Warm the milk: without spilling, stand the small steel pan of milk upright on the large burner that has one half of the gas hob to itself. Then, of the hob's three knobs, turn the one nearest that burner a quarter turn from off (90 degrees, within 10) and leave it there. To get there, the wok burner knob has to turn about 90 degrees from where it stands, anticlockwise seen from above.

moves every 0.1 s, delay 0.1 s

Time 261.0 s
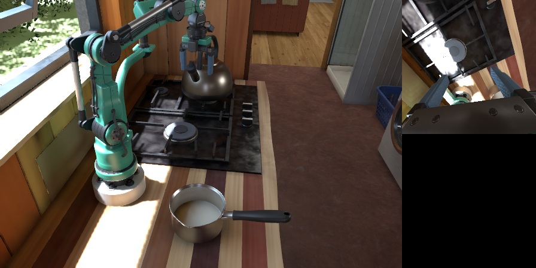C534 R498591467501600500591499459076

hold
R501501497500499500500
R502503492500497500500
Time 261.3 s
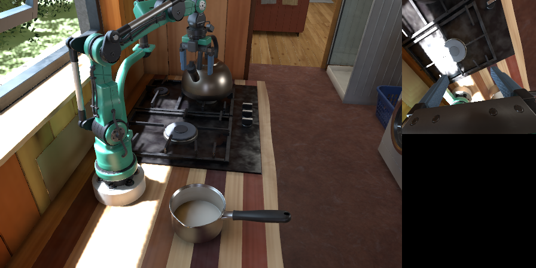C534 R498591467501600500591499459076

R505506482500494501500
R508509471501490502500
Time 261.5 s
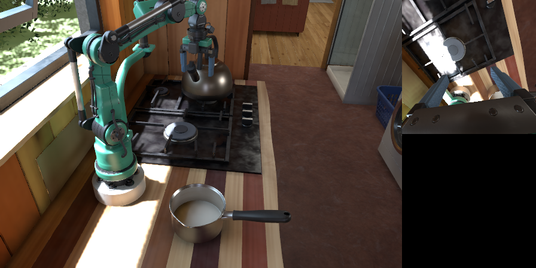C534 R498592465501600501592499461076

R509511464501485503500
R510513460501481503500
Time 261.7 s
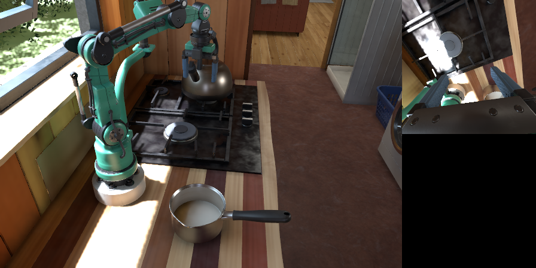C534 R500594458499600502595501470076

R511513459501480503500
R510513461501479503496
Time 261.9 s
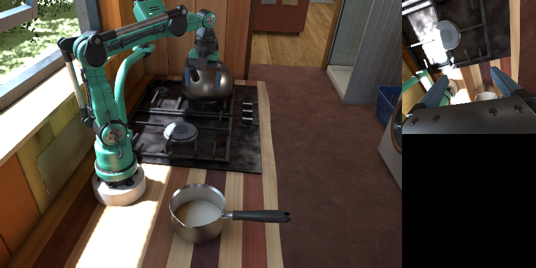C534 R503598447496600502599504487076

R509512464502479503500
R509511467502479503494
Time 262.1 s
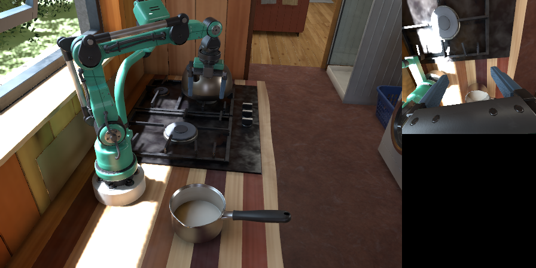C534 R505600441494600503600506499076

R508511468502479503500
R508511468503479503500
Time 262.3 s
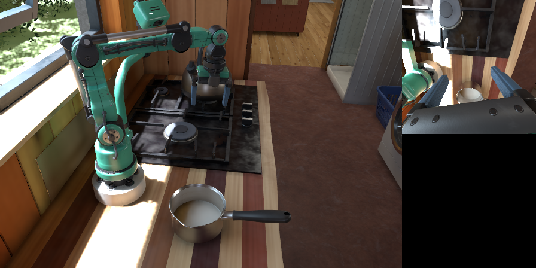C534 R507602434491600503599509515076

R508511469503479502500
R508511469503478502496
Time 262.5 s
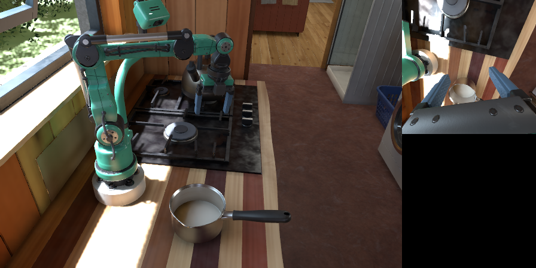C534 R508605427488599504595510530070

R508512469503478503500
R508512470504479503500
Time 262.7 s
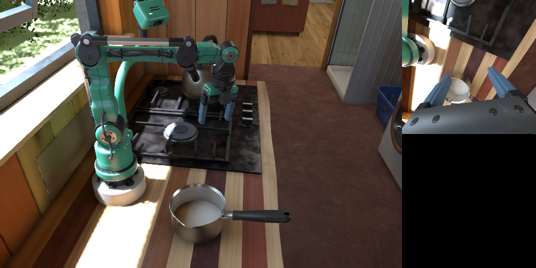C534 R510607420486599505589511545066

R508512469504480502500
R508512469504479502496
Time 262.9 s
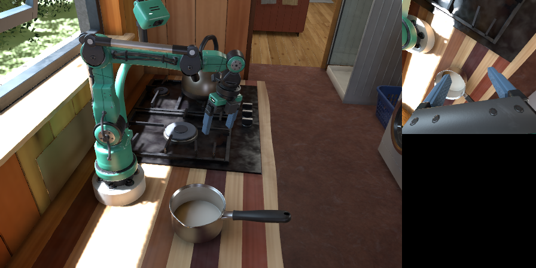C534 R512610414483598506581511558066

R508513468505479503500
R508514467505479503497
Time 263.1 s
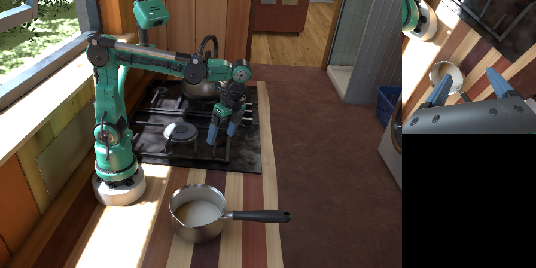C534 R514613407480598506570510571062

R509516465505479502500
R510517464505480501497
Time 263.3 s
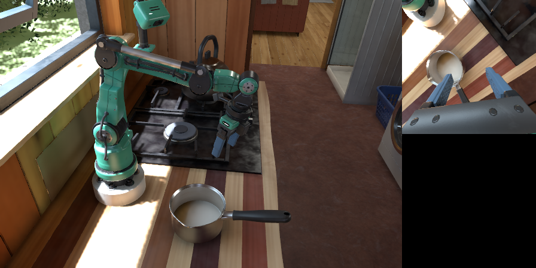C534 R515616399477597507558508581059

R509520462506480502500
R510524459506480502500
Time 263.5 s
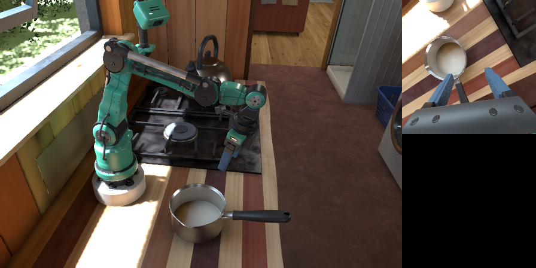C534 R518620391475597508546505589056

R509526463504485501500
R508529468502491500500
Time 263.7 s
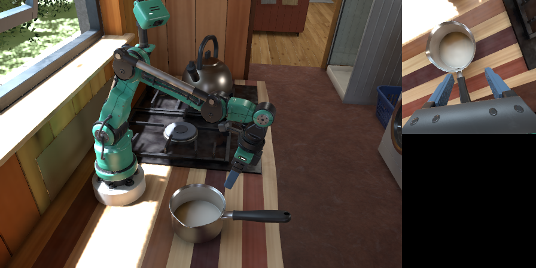C534 R520625383472596508533501594056

R505525478501496500500
R502518489
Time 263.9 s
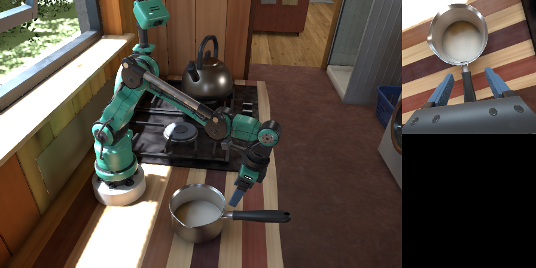C534 R521631377472596508528500596056

R501510495
hold
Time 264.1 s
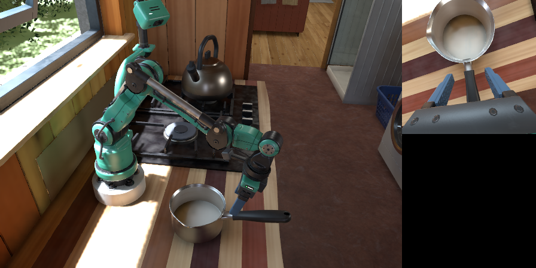C534 R521635375472596508528500596056

hold
R500501501
R498505501
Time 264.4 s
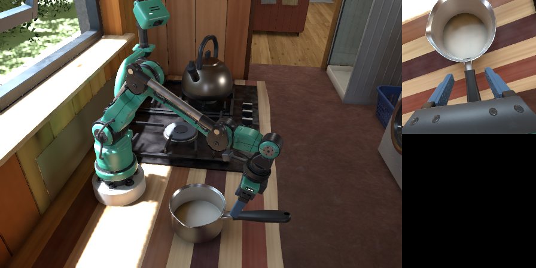C534 R521635375472596508528500596056

R496511501500500500496
R494520501
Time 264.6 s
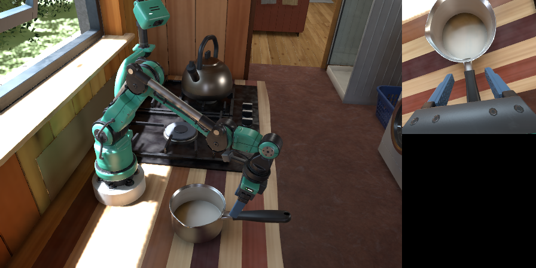C534 R521636375472596508528500596056

R492527502500500500492
R492527502
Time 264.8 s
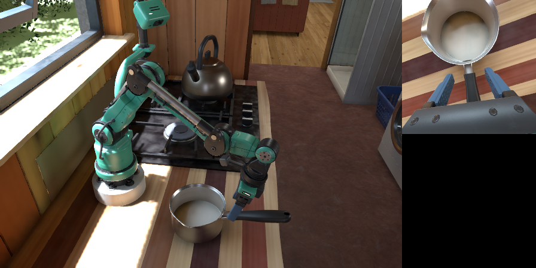C534 R520640375472596508528500596052

R492524502
R494518501
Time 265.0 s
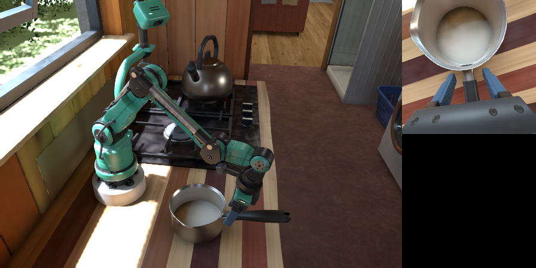C534 R518646375472596508528500596048

R496512501
R498506501
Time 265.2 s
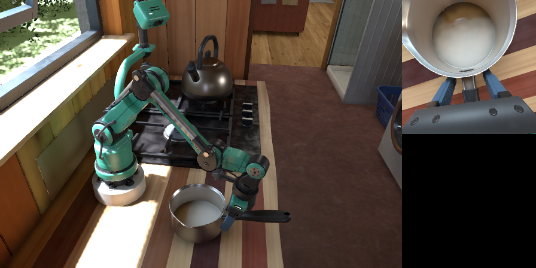C534 R517650376472596508528500596048

R500502500500500500497
hold
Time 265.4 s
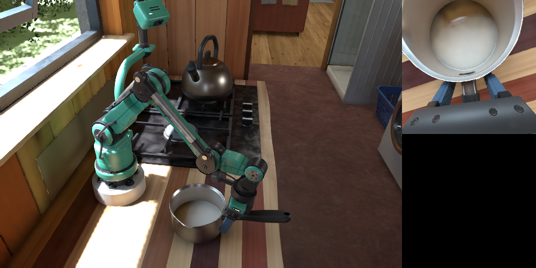C534 R516652376472596508528500596048

R500500500
R500500500500500500460
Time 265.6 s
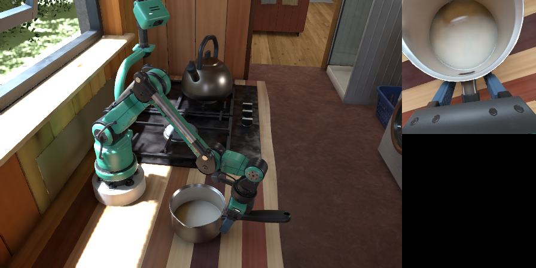C534 R516652376472596508528500596048

R500500500500500500460
R500500500500500500474
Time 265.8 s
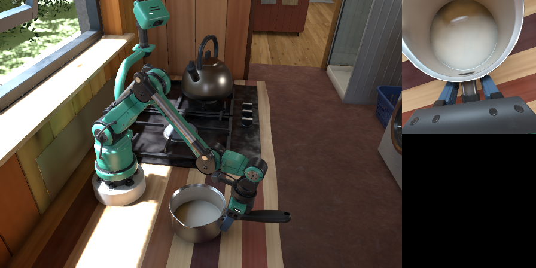C534 R516652376472596508528500596026

hold
hold
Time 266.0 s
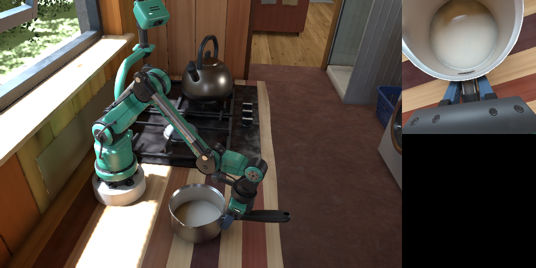C534 R516652376472596508528500596025

R500496500
R500491500
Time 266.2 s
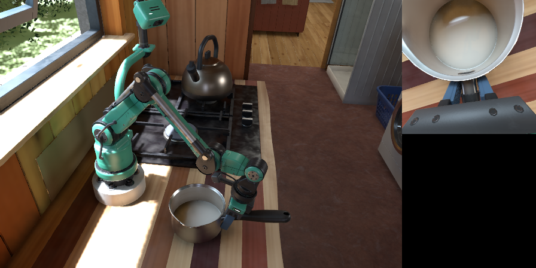C534 R516652376472596508528500596025

R499482500
R499475500
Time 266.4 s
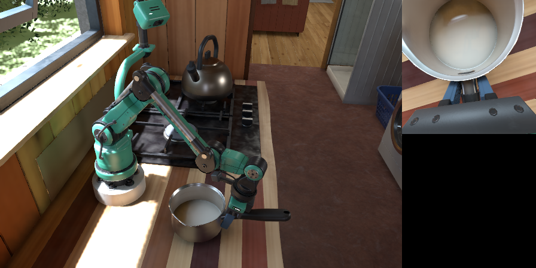C534 R516650376473596508528500596025

R500470500
R500472500
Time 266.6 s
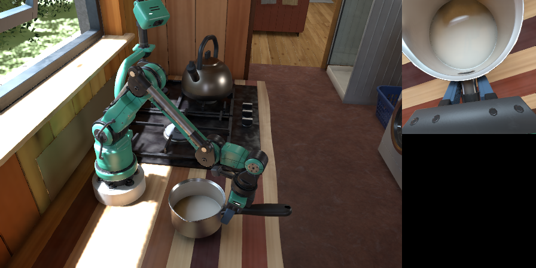C534 R516645376473596508528500596025

R500479500
R500488500
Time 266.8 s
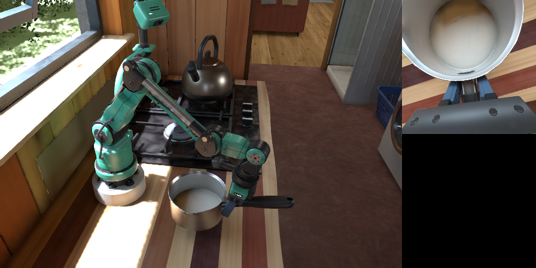C534 R516639376473596508528500596025

R500494500
R500497500
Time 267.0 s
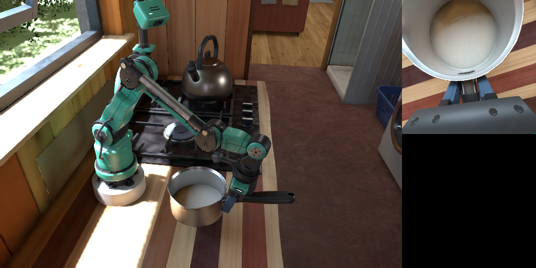C534 R516637376473596508528500596025

hold
hold
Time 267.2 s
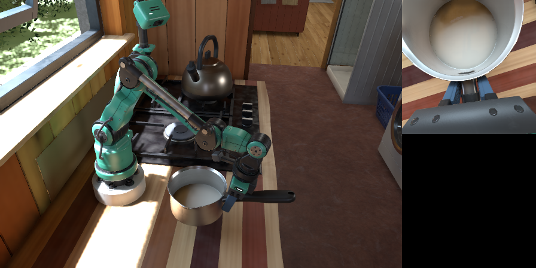C534 R516636376473596508528500596025

R499498503500501502500
R498496506500503502500
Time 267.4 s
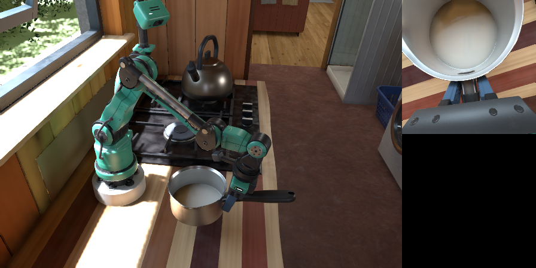C534 R516636376473596508528500596025

R497494510501506501500
R495493516501509501500
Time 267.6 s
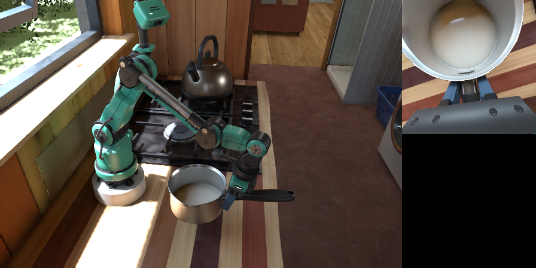C534 R516636377472596508530500595025

R492491523500512501500
R490491528500515501500
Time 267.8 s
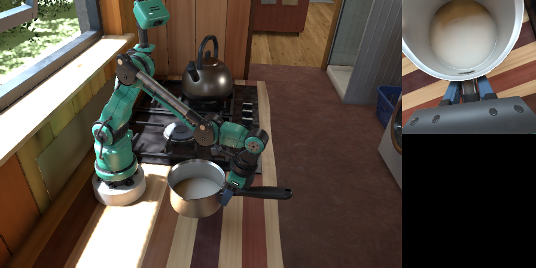C534 R515634380473596511536500593025

R488491532500517501500
R487492534500518501500
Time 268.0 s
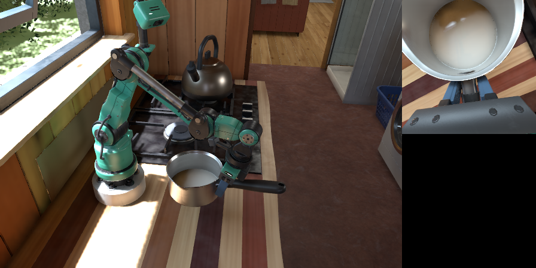C534 R513633386474596513547500588025

R486493537501519501500
R485494537501519501500
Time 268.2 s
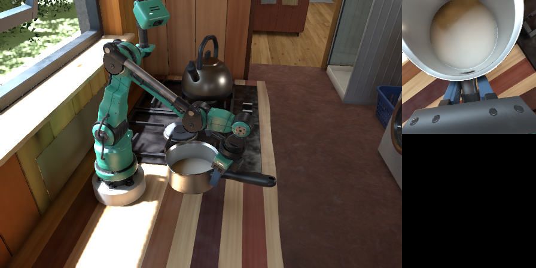C534 R510631393476596516558501581025

R485495537501518501500
R484496538501518501500
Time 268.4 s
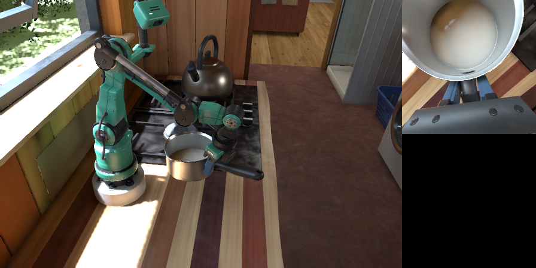C534 R507630401479596520569500572024

R483497540501518501500
R483498540501518501500
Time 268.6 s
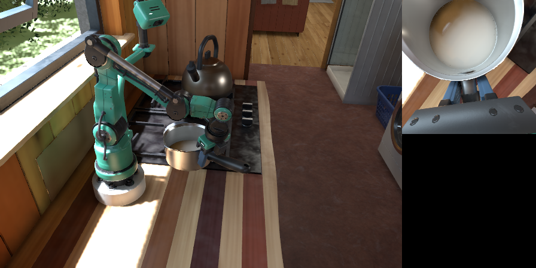C534 R502630412483596523581500559024

R483499540501518501500
R482500542501519501500
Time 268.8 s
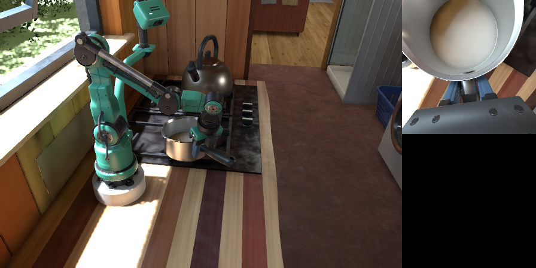C534 R500630418485596525586500550024

R482501542501518501500
R482502543501518501500
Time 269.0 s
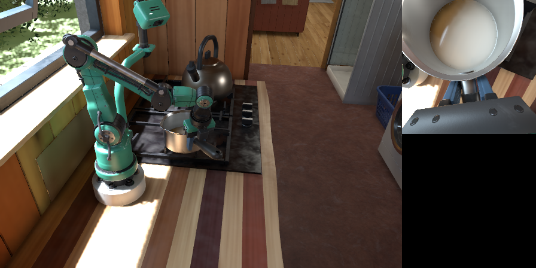C534 R496630427489596526593501538024

R482503542502518500500
R483505541502517500500
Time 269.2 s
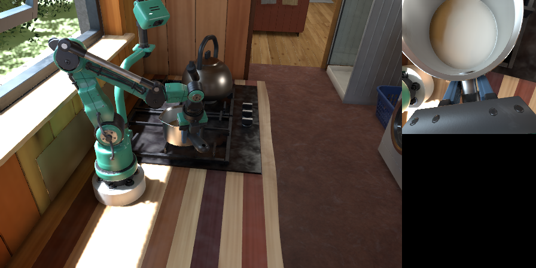C534 R492631436492596527597501525024

R486505534502514501500
R488505529502511501500
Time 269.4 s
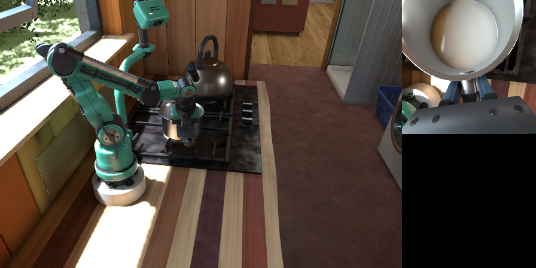C534 R488633444496596528599500512024

R491507526501507500500
R494508522501504500500
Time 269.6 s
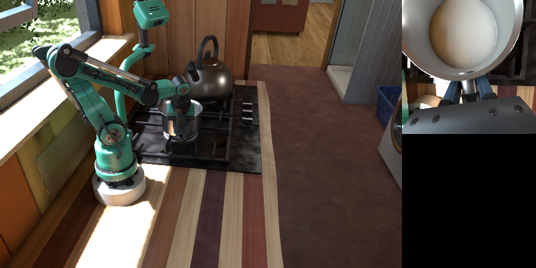C534 R485634450498596528600501503024

R497506516
R499504511
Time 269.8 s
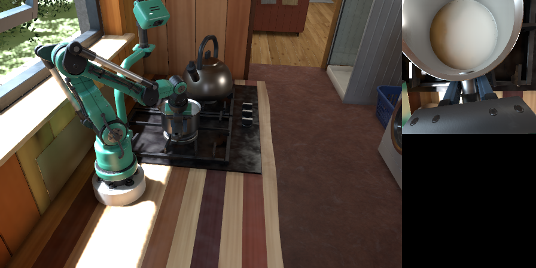C534 R484636455499596528600501500024

R500501506
hold
